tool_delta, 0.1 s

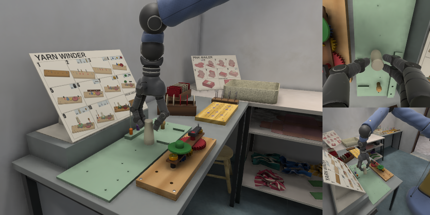R -43 284 735, -5 100 3, -87 -6 48, 33, tips 0 -28 177, 15 26 178, -15 27 178. Base. Camera 373, 0 29 96, 100 0 0

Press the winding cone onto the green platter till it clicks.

R500500500500500500491t500505500i500496500m500496500 B500500500
